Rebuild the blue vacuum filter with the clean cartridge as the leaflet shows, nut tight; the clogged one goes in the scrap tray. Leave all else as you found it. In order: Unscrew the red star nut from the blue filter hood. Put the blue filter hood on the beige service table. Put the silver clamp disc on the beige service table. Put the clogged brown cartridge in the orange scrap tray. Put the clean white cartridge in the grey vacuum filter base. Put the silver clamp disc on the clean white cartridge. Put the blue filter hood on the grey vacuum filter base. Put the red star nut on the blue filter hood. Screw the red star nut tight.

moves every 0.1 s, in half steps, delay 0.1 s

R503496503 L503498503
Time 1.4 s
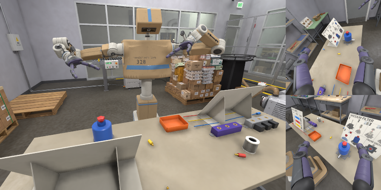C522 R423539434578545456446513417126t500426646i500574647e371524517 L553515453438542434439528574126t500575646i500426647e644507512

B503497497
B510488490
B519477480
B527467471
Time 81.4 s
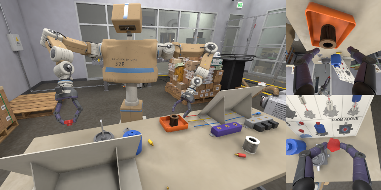C522 R421580373518585451402510482029t500478645i500523645e376496446 L565609440454582466559500419078t500547646i500453647e621513498

L544496469505464488500
L546496468505462488500
L544496470504464491500
L544496470504462491500
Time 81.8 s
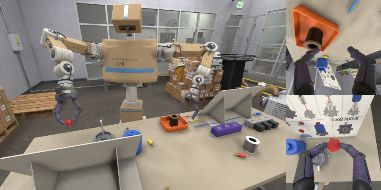C522 R421580373518585451402510482029t500478645i500523645e376496446 L575609433470586460578498438078t500547646i500453647e621513498

L544496469502462491500
L544498469502462491500
L544498469500462492500
L542496469500462492500
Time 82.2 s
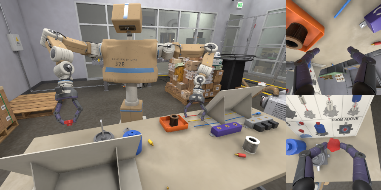C522 R421580373518585451402510482029t500478645i500523645e376496446 L585609426487589456592495462078t500547646i500453647e620515495

L540496471499462494500
L542496471499462494500
L542498471497462495500
L540496471497462495500
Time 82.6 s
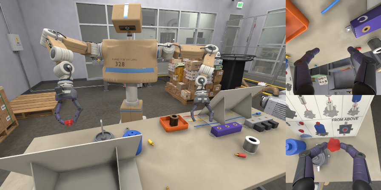C522 R421580373518585451402510482029t500478645i500523645e376496446 L595609419503588453599491489078t500547646i500453647e620518492

L540496471497462495500
L542496469495462495500
L542498469493462498500
L542498471493460498500e489516464
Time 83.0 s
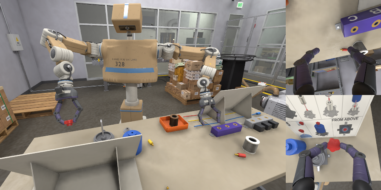C522 R421580373518585451402510482029t500478645i500523645e376496446 L605609412518587454598488516078t500547646i500453647e619522486

L542496471493460498500
L542494469493462496500
L540498471493464496500
L542496469491462496500
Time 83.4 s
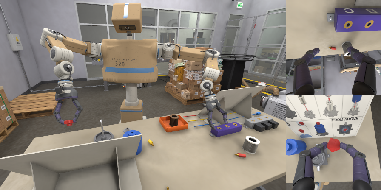C522 R421580373518585451402510482029t500478645i500523645e376496446 L615609405532584456589489544078t500547646i500453647e616525479

L544496469491462498500
L542496469491462498500
L542496471491462496500
L542496471489462497500
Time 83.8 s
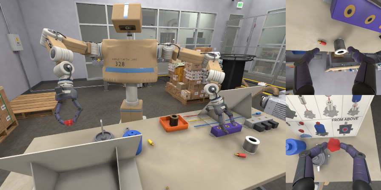C522 R421580373518585451402510482029t500478645i500523645e376496447 L625609399545581462573491567078t500547646i500453647e612529471

L544496469489462497500
L542496469489464497500
L540496470489466497500
L536496472489468497500
